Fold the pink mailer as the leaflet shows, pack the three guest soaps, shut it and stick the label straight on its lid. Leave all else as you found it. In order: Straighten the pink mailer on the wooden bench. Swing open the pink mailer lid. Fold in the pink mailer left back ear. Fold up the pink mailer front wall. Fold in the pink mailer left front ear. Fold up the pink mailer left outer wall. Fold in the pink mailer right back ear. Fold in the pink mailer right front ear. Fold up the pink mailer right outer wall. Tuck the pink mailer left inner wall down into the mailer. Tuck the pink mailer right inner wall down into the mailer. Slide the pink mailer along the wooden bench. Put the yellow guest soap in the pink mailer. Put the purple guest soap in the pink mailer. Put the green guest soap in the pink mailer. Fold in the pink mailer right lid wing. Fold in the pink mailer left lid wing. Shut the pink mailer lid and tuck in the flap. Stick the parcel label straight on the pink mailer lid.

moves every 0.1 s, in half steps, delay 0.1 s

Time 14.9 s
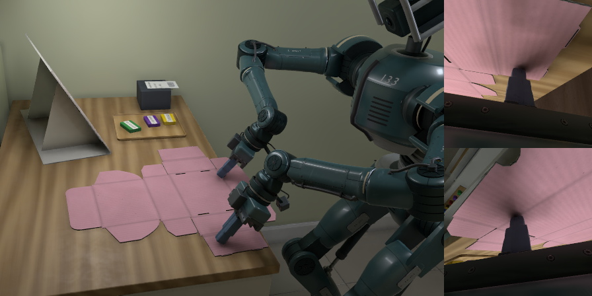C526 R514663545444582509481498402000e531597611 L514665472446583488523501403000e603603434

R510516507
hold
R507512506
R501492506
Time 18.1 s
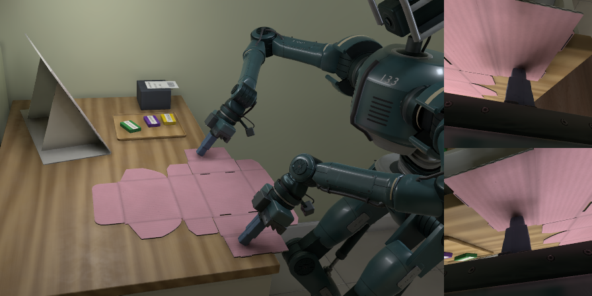C526 R496663575445582484529500404000e543595654 L527665471445583491517501401000e613603429

R536456472503500492500 L479456497528480489500e490478502
R567468449502500490500e479474459 L470472497543470484500e483484506
R587486435504500489500 L464490495551464481500
R591494431506500489500 L465496496553462482500
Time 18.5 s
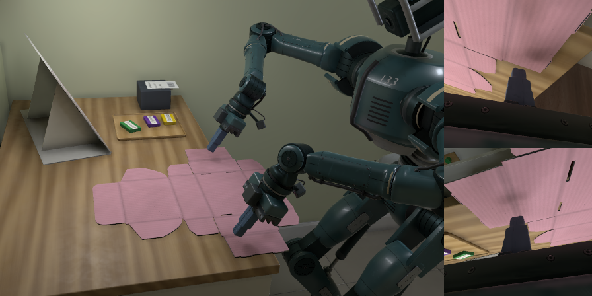C526 R504657569450586485529500404000e541591650 L523658471453588500530516406000e611599429

R595496429505500487500 L468500497553462482500
R595498429505500487500 L467500496553462482500
R595498429503500488500 L465502496553462482500
R593500430503500488500 L465500496553460482500
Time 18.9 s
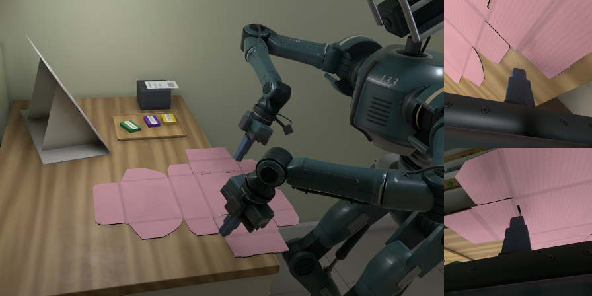C526 R526656552459590489529501404000e534589634 L515658470463589526561544434000e607601431

R583508437503500488500 L466500498552462480500
R568522448502500490500 L468502497552462480500
R541540470502500495500 L468502497551462483500
R516552488501500497500e499524470 L467500496551462483500
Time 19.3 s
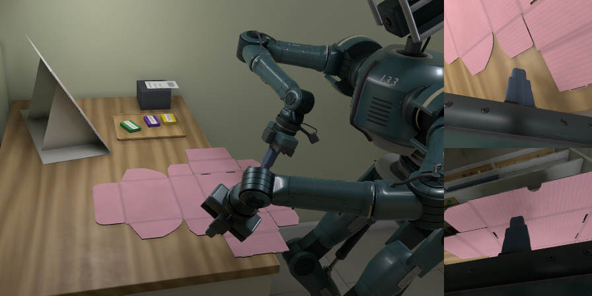C526 R542658540466593490529500404000e531591615 L508658469465580548582551474000e602606434

R501550497 L465500496551462483500
R497542499 L465502496553462482500
R495536498 L465502496553462482500
R495532498 L467502496551462483500
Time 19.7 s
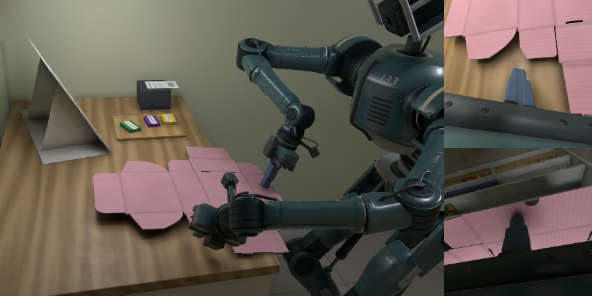C526 R543668539466594491529501404000e531595611 L501658469459563566590541516000e598612438

R496520500 L466502498551460483500
R498508501 L465502496551460483500
L465500496553462482500
L466500503549466482500
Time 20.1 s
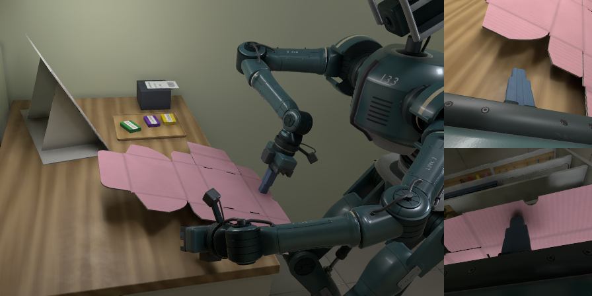C526 R542672539467594490529501404000e531598611 L494658468446544572584516553000e596619442

L463502529530482488500
L457504560512500497500
L454504577501510502500
R500498500 L460506574498512501500
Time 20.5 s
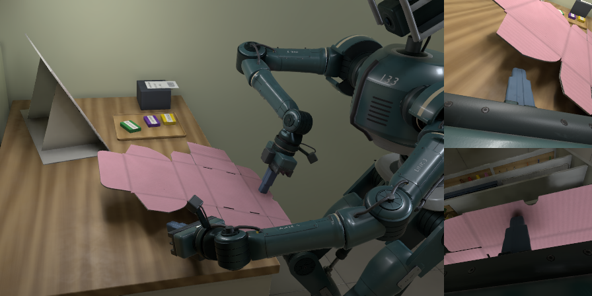C526 R542672539467594490529501404000e531598611 L485659476442534574579499562000e591623448

R503484501 L476504547
R504468500 L491502518
R504450500
R494438496498500505500
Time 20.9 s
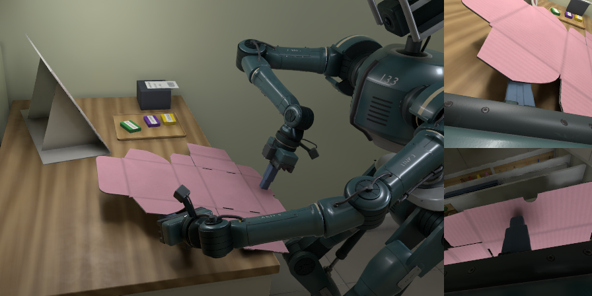C526 R543667539466594490529501404000e531596611 L481659484445534576581500558000e583623456

R461446487493500523500
R429464476487500544500
R406480469484500556500
R401490467481500559500
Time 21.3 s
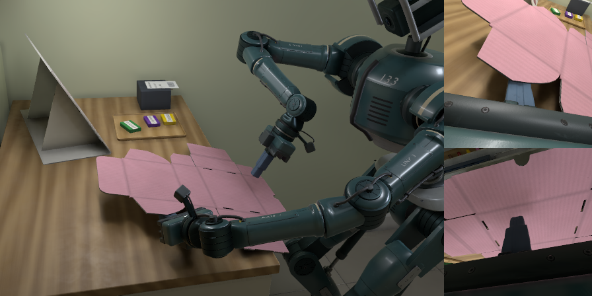C526 R533657536448584485529501404000e531590611 L481659484445534576581500558000e583623456

R414508472483500550500
R435526479489500538500
R465538487494500520500
R489542496497500508500
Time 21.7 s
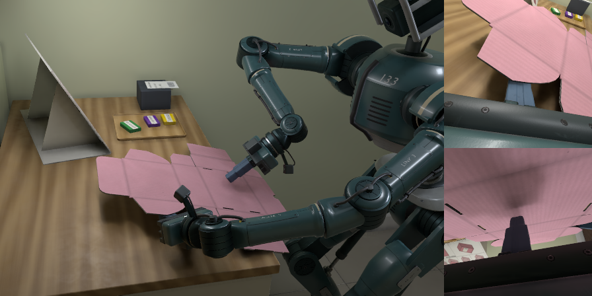C526 R516660531424561478528501404000e531593606 L481659484445534576581500558000e583623456

R500540500
R503544501
R502542504
hold
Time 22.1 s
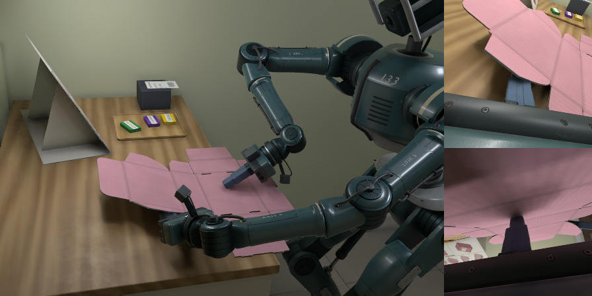C526 R516663529421556476528499404000e531597604 L481659484445534576581500558000e583623456

hold
L498474505505504502500
L501446513511508506500
L508422516518512509500
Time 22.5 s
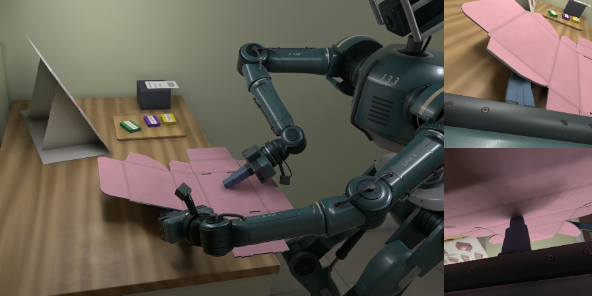C526 R516663530420555476528499404000e531598604 L482658485446533577582500557000e583623456

L515414524521516512500
L527412529521524512500
L538418535518530509500e499480489
L553430537514532507500
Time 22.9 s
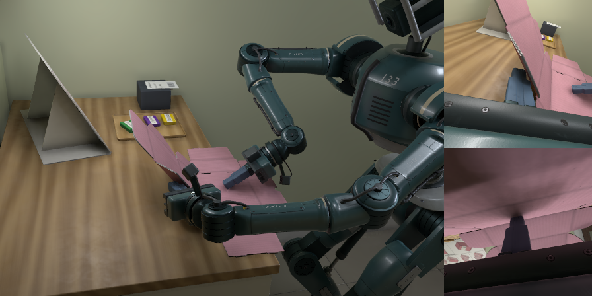C526 R516663529420555476528499404000e531598604 L487639489456517588589500545000e584621453

L566444538511528504500
L576460535505520502500
L581472533503512501500
L587488530
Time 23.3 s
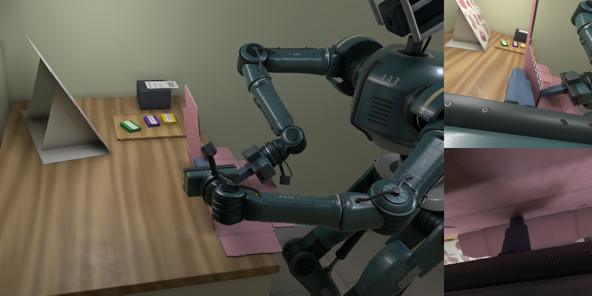C526 R516663530420555476528499404000e531598604 L501628497471511595596500530000e590619446

L591500528
L591512528e581502456
L586522528
L583536527
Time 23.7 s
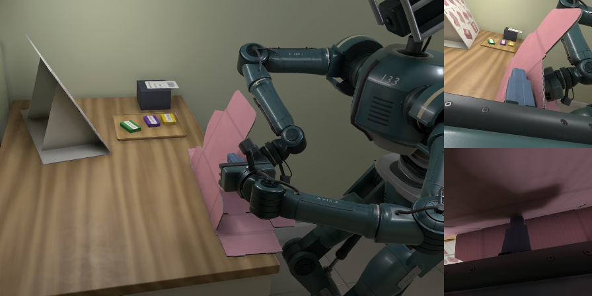C526 R516663530420555476528499404000e531598604 L520628502471510595596500529000e607621435

L578546525
L567548521
L553542519
L530526512
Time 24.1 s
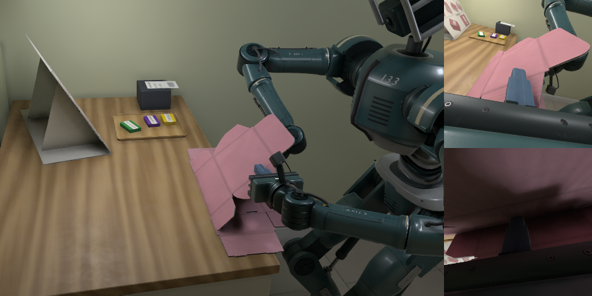C526 R516663529420555476528499404000e531598604 L535635506471510595596500529000e621623431

L511516506
L483500497
R501540506506502484500 L457480489
R499540507502510466500 L429462480
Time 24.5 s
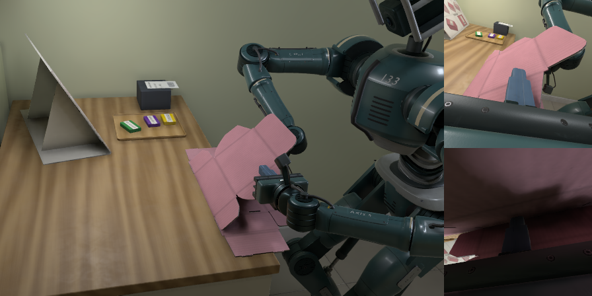C526 R516663530420555476528499404000e531598604 L537636507472509596596500528000e623623431

R498540510496520449500 L410458473
R498538510489528439500 L403460472e421484524
R498538510486534438500 L400474470e416484533
R499536512482540442500 L397490469
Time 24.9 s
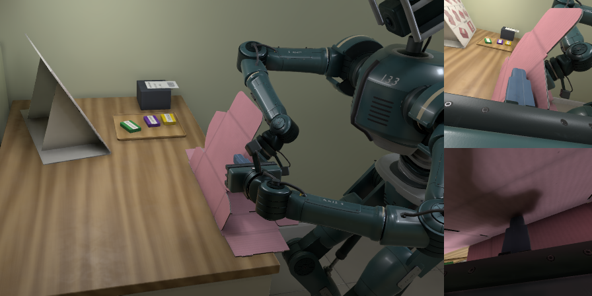C526 R515663530436574482512486402000e531597609 L519627502472510596596500528000e610621434

R499536512479546446500 L401506467496498497500
R497536512481550449500 L420534460485496496500
R497536512482550451500 L442560452471494494500
R497536512484554457500 L460578443460492490500
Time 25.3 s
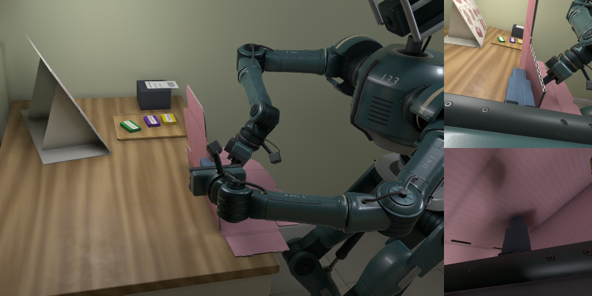C526 R514664531460590484474472408000e531600614 L501631495472517594596500529000e593619444

R495536513488558459500 L472586445457492489500
R495536513490558460500 L489592457459496488500
R495534513490558460500 L503594470463500486500
R494534511496560462500 L516582486472504487500
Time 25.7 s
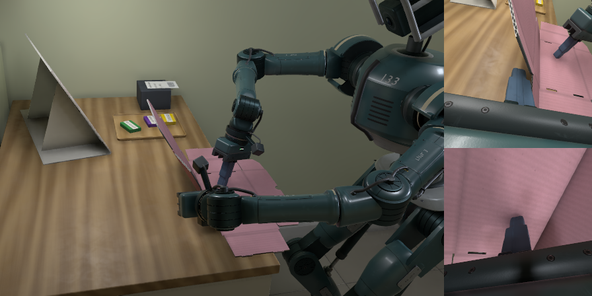C526 R514665532480597485434476429000e531604616 L498648485471545584595502532000e587615447

R493534512498560463500 L521566497482506489500
R493536512502558466500 L516542501490506493500
R494536511503552470500
R496536511504534480500
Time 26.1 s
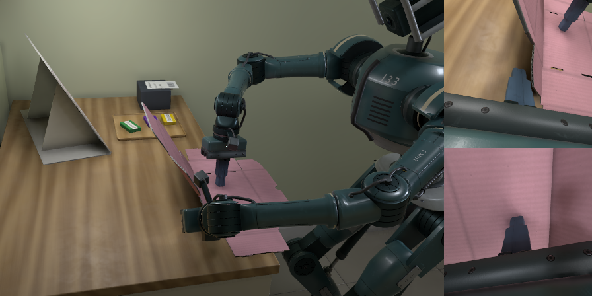C526 R513665533499599485408493462000e531607615 L501659484477557579596500528000e587616447

L496502502499500498500
hold
R499536512
hold
